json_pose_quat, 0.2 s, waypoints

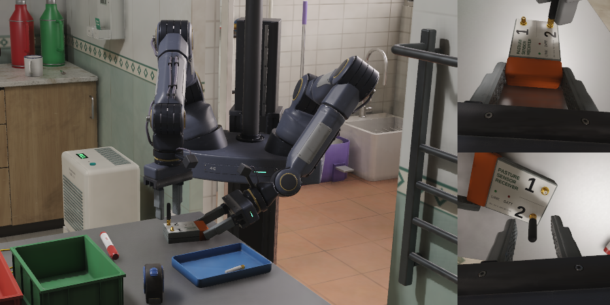R 614 -103 882, 0 0 -100, 81 -58 0, 40. L 592 -19 840, 40 -80 -44, -89 -45 0, 64. Camera 2257 308 1504, -95 -16 -27, -17 99 2
{"right": {"position": [0.614, -0.103, 0.882], "rotation": [0.002, -0.890, -0.457, 0.001], "gripper": 0.040}, "left": {"position": [0.592, -0.019, 0.840], "rotation": [0.278, 0.723, -0.446, 0.450], "gripper": 0.064}}

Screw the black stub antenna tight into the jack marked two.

{"right": {"position": [0.613, -0.103, 0.881], "rotation": [0.002, -0.890, -0.456, 0.001], "gripper": 0.045}, "left": {"position": [0.592, -0.018, 0.841], "rotation": [0.279, 0.721, -0.447, 0.450], "gripper": 0.100}}
